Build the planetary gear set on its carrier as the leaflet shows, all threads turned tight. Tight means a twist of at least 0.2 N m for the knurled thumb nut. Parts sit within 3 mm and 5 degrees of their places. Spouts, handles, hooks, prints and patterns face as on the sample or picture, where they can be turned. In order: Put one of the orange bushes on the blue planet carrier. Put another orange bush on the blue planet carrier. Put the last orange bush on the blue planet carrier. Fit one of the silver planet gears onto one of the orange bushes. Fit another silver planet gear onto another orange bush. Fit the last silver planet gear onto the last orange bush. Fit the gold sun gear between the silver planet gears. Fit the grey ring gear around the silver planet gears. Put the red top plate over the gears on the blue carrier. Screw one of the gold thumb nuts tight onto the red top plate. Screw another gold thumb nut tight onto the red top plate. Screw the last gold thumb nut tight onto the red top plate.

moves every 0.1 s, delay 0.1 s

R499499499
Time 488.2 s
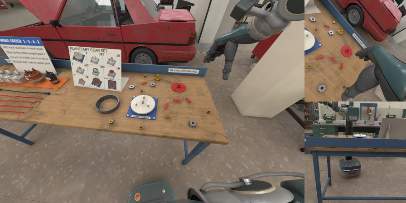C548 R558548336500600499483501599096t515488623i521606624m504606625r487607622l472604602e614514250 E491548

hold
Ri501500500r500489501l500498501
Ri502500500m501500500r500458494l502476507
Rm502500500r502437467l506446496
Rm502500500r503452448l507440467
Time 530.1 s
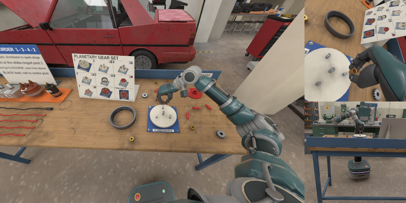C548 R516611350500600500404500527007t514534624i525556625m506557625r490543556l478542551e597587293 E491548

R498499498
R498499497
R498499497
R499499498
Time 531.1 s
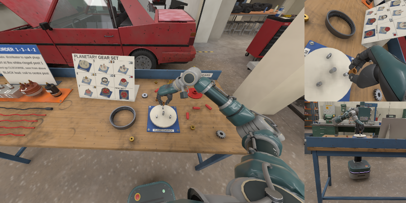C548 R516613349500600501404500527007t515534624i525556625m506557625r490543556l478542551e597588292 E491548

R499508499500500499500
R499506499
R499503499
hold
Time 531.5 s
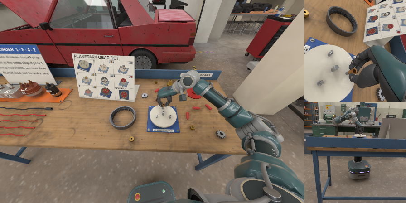C548 R516617350501600500404501527007t515534624i525556625m506557625r490543556l478542551e597589292 E491548

hold
R499505498
R499511498
R500514499
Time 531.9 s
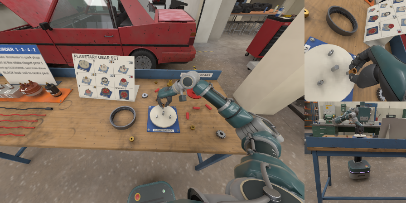C548 R516618350501600500404500527007t515534624i525556625m506557625r490543556l478542551e597590291 E491548

R500512500t502512496i498493497m500494497
R500507499500500500500t501504499i499498499m500498499
Rt500499500i500501500m500501500
Rt500499500m500501500
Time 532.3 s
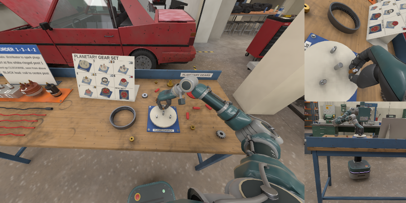C548 R516623349500600500404500527007t515534624i525556625m506557625r490543556l478542551e597591290 E491548

Rt500498500i500501500m500502500
Rt500498500i500502500m500502500
R499500499t500495500i500507500m500507500r500499501l500499501
Ri500509499m500507500r500500503l500500503
Rt500498500i499506500r500499505l500499504
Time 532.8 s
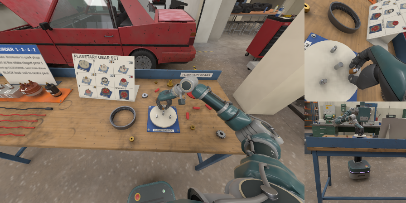C548 R516623349500600500404500527014t515531624i525560626m506560626r490543556l478542551e597591290 E491548

Ri499502500m500501500r500499503l501498506
R499497499t500498500i499501500m500502500r500497504
R499489499r500499504l500500502
R501480498t500497500i500502500m500502500r500499505l500500502
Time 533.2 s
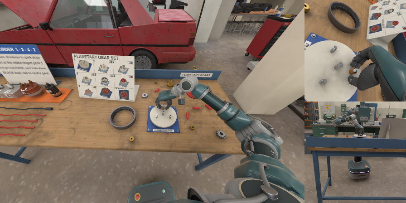C548 R516623349500600500404500527024t515528624i524567625m506566626r490541561l478540557e597591290 E491548

R509475495500504500500r500500502
R520474492500508500500m500501500r500500502
R535480487500512500500l501499501
R546488484500515500500
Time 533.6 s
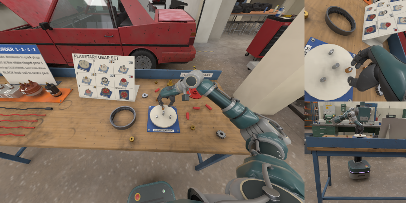C548 R519615348500600500405500530028t515525624i524568625m506568626r490540565l478540559e601587289 E491548

R551493482500515500500
R551495482500514500500
R547496484500515500500
R543497486500517500500
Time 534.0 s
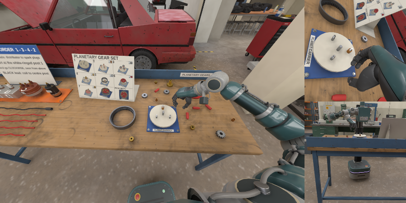C548 R539610342500600500413500549029t515525624i524569625m507569626r490540566l479539560e617573271 E491548

R542497486500518500500
R544498485500519500500e503421462
R547498485500519499500
R550498485500519500500
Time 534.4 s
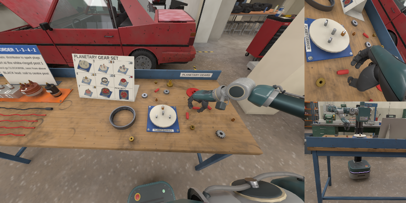C548 R560610336500600500431500572029t515525624i524569625m507569626r490540566l479539560e623542254 E491548

R550499485500519500500
R548500487500519499500
R544501490500519499500
R543501492500517500500
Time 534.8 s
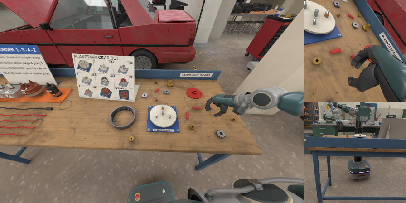C548 R579609331500600500450500587029t515525624i524569625m507569626r490540566l479539560e619523241 E491548

R546502495500510500500
R551503499500501499500
R552505506500495500500
R550507512500493500500
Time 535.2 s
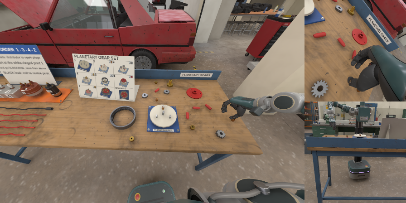C548 R603610329500600500468500595029t515525624i524569625m507569626r490540566l479539560e619524234 E491548

R545511515500493499500
R539515514500493499500
R524517509
R510517504
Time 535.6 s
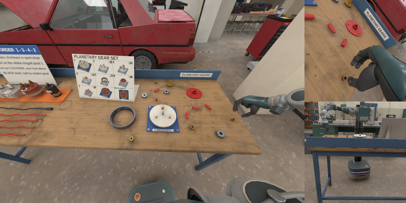C548 R620614334500600500459500591029t515525624i524569625m507569626r490540566l479539560e623538237 E491548

R501511500
hold
R499499499
hold
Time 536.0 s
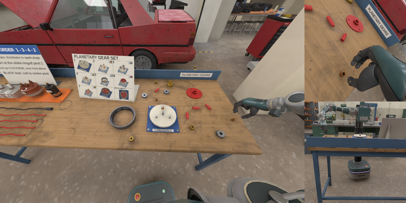C548 R625620335500600500457500590029t515525624i524569625m507569626r490540566l479539560e624541240 E491548

hold
hold
R498507498
R496516497
R495521496
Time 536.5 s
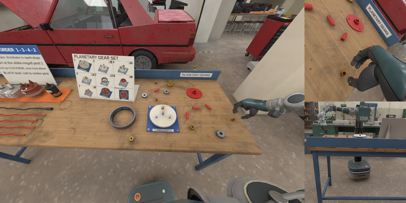C548 R625622335500600500457500590029t515525624i524569625m506569626r490540566l479539560e624541240 E491548

R496521497t500502500i500497500m500496500
R498519498t500505500i500495500m500494500
R499516499i500495500m500494500
R499509499t500504500i500495500m500494500
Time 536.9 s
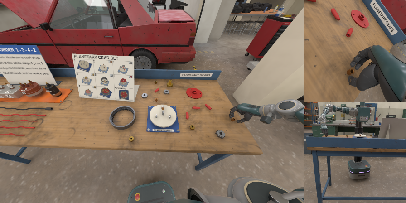C548 R624630334500600500457500590024t515527624i524566625m506565626r490540566l479539560e624543242 E491548

Rt500504500i500495500m500494500
Rt500504500i500495500m500494500
Rt500504500i500495500m500494499
Rt500499500i500494500m500494499
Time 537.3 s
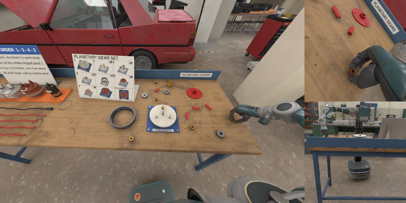C548 R624633334500600500457500590011t515532624i524559626m507557626r490540566l479539560e624544243 E491548

Rt500503499i499498499m500498499
Rt501511497i499497498m499497498r500500498l500500498
Rt502518495i499495498m499495497r500500497
Rt502518494i498493497m499493496r500500497l501500497
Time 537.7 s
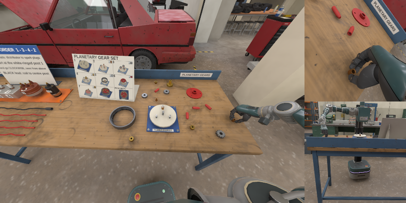C548 R624633334500600500457500590008t515533624i524558625m506555625r490540565l479539559e624544243 E491548

Ri498490497m500492497r500500497l501501497
R499497500i498488496r500500497
R499489500i498488496r500500497l500500498
R497480499500499500500r500500497l500500498
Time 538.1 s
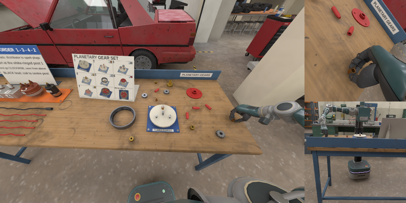C548 R624632334500600500457500590006t515535624i525558626m506554625r490540561l479540555e624544243 E491548

R491473499500497500500
R482471500500495500500r500501497l500501498
R467479502500490500500
R453488504500485500500
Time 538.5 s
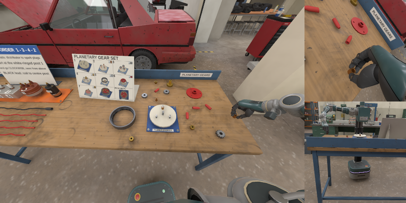C548 R619621334500600500452500588006t515535624i525558626m506554625r490540558l479540553e624541240 E491548

R446493505500482500500m499494497r500501499l500501498
R445494504500481500500
R445495503500481500500
R445495503500482500500r499501499
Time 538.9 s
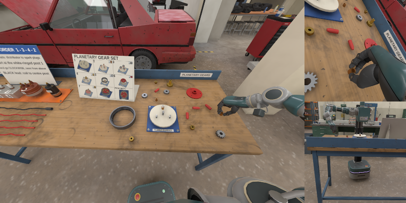C548 R597619336500600500431500572005t515535624i525558626m506553625r490541557l478541551e624542243 E491548

R445495503500484500500
R445496502500485500500
R445497501500485500500
R444496500500485500500
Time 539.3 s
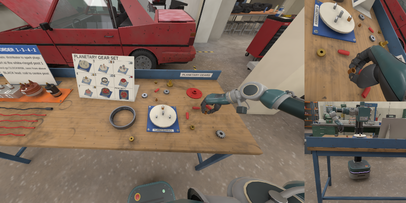C548 R574617337501600500416500554005t515535624i525558626m506553625r490542556l478541551e624548251 E491548

R444495499500485501500i497488495m500495498r500501500
R445494498500487501500
R445493497
R445492496500500500500
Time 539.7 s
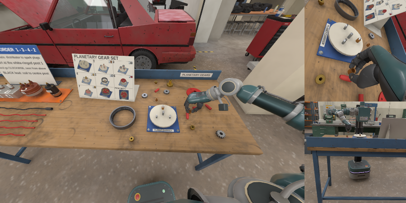C548 R550615337500600500407500536005t515535624i525558626m506553625r490543556l478541551e621558263 E491548

R445491496500503500500
R446490495500505500500
R446490495500505501500
R446490494500505501500
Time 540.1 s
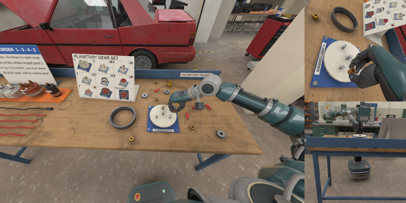C548 R528611335500600500409500540005t515535624i525558625m506553625r490543556l478541551e616566276 E491548

R449494495500504500500
R455499495500504500500e475512531
R471507496
R487513497
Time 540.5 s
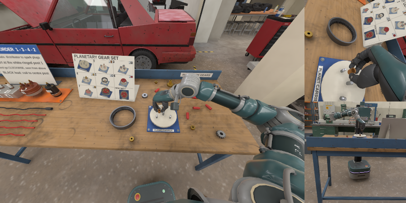C548 R509609334500600500411500545005t515535624i525558625m506553625r490543556l478541551e606573291 E491548

R497511498
hold
hold
hold
R499505499501500500500i496487495m500496498
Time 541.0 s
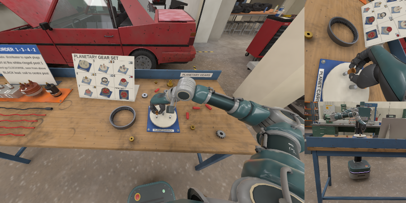C548 R506613333500600500411500546005t515535624i525558625m506553625r490543556l478541551e604575292 E491548

R499510499
R500510499501500501500
R500507499
R499504499
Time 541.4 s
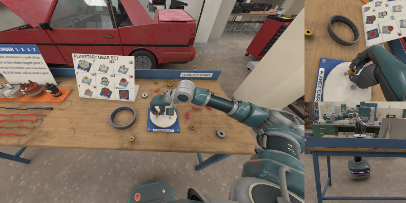C548 R506616333499600501411499546006t515535624i524558626m506553625r490543556l478541551e604576291 E491548

hold
hold
hold
R499505499
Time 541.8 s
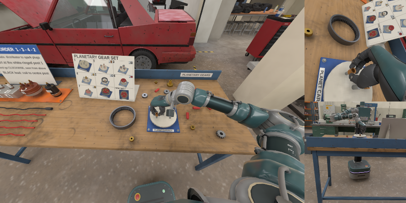C548 R506617334499600501411498546006t515535624i523558626m506553625r490543556l478541551e604576291 E491548

R499511499
R500514499
R500512500t501512497i498490497m500497499
R499508500t500504499i499497499m500499500
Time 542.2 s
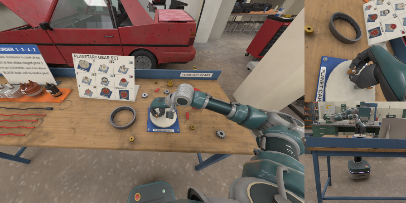C548 R506621333499600501411498546006t515535624i523558626m506553625r490543556l478541551e604578291 E491548

R499503500t499500500i500501500m500501500
Rt500500499i500502500m500502500
Rt500499500i500502500m500503500
Rt500498500i500502500m500503500
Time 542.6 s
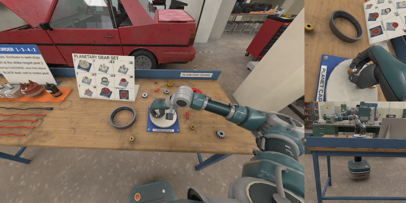C548 R506623334499600501411498546009t514533624i524560626m506554625r490543556l478541551e604579290 E491548

Rt500495500i500505500m500508500r500499501l500499501
Rt501494500m500510500r500500503l501497503
Rt501497500r500499504l501498505
Rr500497504
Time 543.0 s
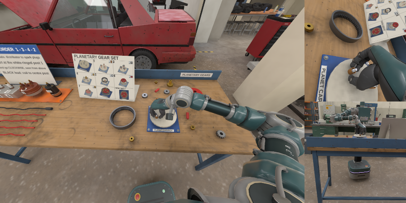C548 R506623334499600501411498546020t515528624i524565626m506562625r490542558l478540552e604579290 E491548

R499498499t500499500i500502499m501503500r500498504l500500502
R499489499m501503500r500498503l500500504
R499479501t500498501i500503500r500500502
R500476515500501499500t500498500m500502500r500500502l501500502
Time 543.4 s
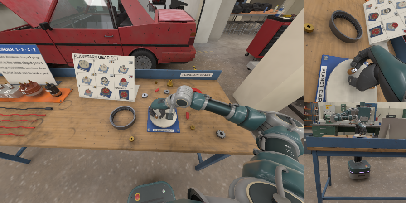C548 R506621333498600501411498546025t515526624i523567625m506567625r490540563l478539557e604578290 E491548

R500480530500503499500t500499500r500500502l501500501
R501488544500504500500r500500502
R502495552500504500500
R502499556500505500500r500501501e479499521
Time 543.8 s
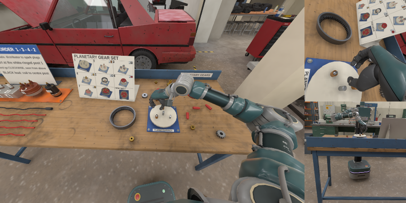C548 R507614343499600501412499548029t515525624i524568626m506569625r490540565l479539559e600576296 E491548

R502500555500507500500
R502504552500509499500
R502508545500510499500
R501514528
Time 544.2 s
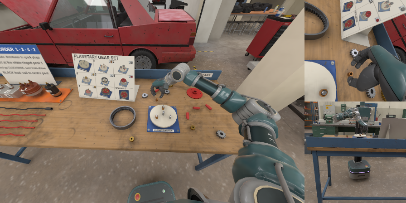C548 R508614369500600500418500557029t515525624i524569626m506569625r490540566l479539559e591577304 E491548

R500517512
R500512502501501500500
hold
hold
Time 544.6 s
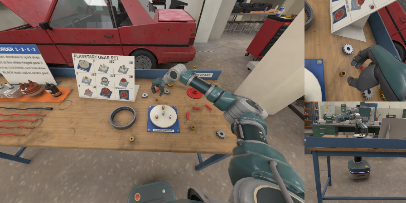C548 R508620377500600500421500562029t515525624i524569626m506569625r490540566l479539559e587579306 E491548

hold
R498508497
R497517495
R497521494
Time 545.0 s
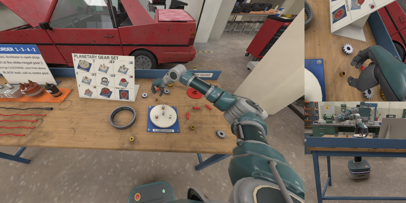C548 R508621377500600500421500562029t515525624i524569626m506569625r490540566l479539559e587580306 E491548

R498521495t500503500i500497500m500498500
R499519497t500505500i500494500m500496500
R499516498m500496500
R499508499t500504500i500494500m500496500
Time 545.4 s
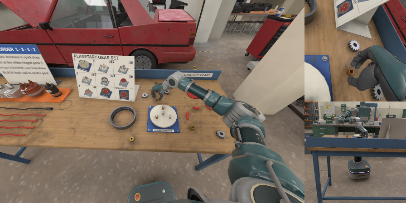C548 R508630375500600500421500562024t515527624i524566626m506567625r490540566l479539559e587583304 E491548

R499503499t500504500i500494500m500496500
Rt500504500i500494500m500496500
Rt500504500i500494499m500496500
Rt500502500m500496500
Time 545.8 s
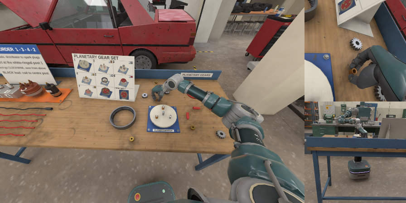C548 R507633375500600500421500562013t515532624i524558626m506562625r490540566l479539559e586584304 E491548

Rt500499500i500499500m500496501
Rt500504499i499498500m500499500
Rt501511497i499495498m500498498r500500498l500501499
Rt501515495i499494497m500496497r500500497l500500497
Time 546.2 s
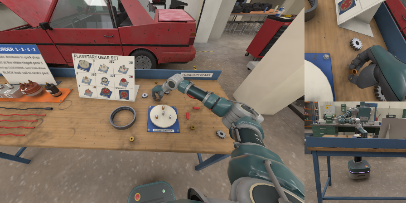C548 R507633375500600500421500562011t515532625i524556626m506559626r490540566l479539559e586584304 E491548

Rt501513496r500500497l501500497
R499497499i499494498m499494497r500500497l501500497
R499489498m499493497r500500497
R500478498r500500497l500500498
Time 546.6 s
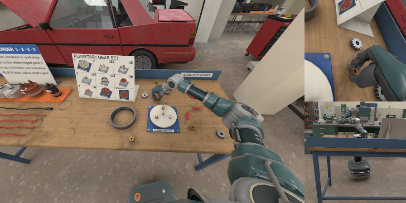C548 R507633375500600500421500562007t515535624i524555625m506560625r490540563l479539556e586584304 E491548

R502467493e508484501
R505461486500501500500t502511497r500500497l500501498
R511462474500503500500
R515467463500504500500t502512496r500501498l500501498
